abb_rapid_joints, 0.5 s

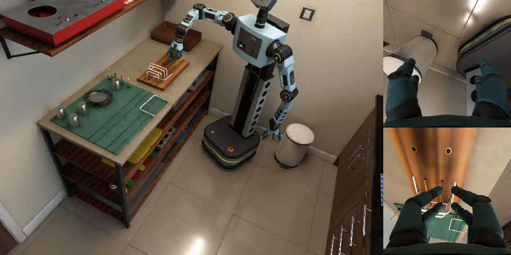R joints 50 82 -55 118 73 -78 -84, 451 -363 987, 26 -3 -97, -47 87 -16, 14, tips 18 -15 131, 19 15 131, -19 15 131, -19 -15 131. L joints -12 32 -76 42 -121 16 -23, -63 328 481, -31 -5 -95, 70 -68 -19, 112, tips 19 66 131, 19 -66 131, -19 -66 131, -19 66 131. Torso joints 747. Base. Camera 1524 1057 2128, -48 -51 -72, -79 61 10
T_ROB_R: MoveAbsJ [50.4,82.3,-54.8,118.4,73.3,-77.5,-83.8], vmax, fine, tool0;
T_ROB_R: g_MoveTo 14.2;
T_ROB_R: Set_thumb [18.4,-15.3,131.5];
T_ROB_R: Set_index [18.6,15.1,131.0];
T_ROB_R: Set_middle [-18.6,15.2,131.2];
T_ROB_R: Set_ring [-18.6,-15.3,131.3];
T_ROB_L: MoveAbsJ [-12.1,32.1,-75.9,41.8,-121.1,16.5,-22.5], vmax, fine, tool0;
T_ROB_L: g_MoveTo 111.7;
T_ROB_L: Set_thumb [18.6,66.1,131.0];
T_ROB_L: Set_index [18.6,-66.1,131.0];
T_ROB_L: Set_middle [-18.6,-66.1,131.0];
T_ROB_L: Set_ring [-18.6,66.1,131.0];
Set_torso [747.4];
Set_base [0.0,0.0,0.0];

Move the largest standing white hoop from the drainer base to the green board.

T_ROB_R: MoveAbsJ [43.8,99.6,-60.9,133.3,47.7,-48.7,-72.1], vmax, fine, tool0;
T_ROB_R: g_MoveTo 14.7;
T_ROB_R: Set_thumb [18.4,-15.5,131.5];
T_ROB_R: Set_index [18.6,15.5,131.1];
T_ROB_R: Set_middle [-18.6,16.0,131.5];
T_ROB_R: Set_ring [-18.6,-15.6,131.4];
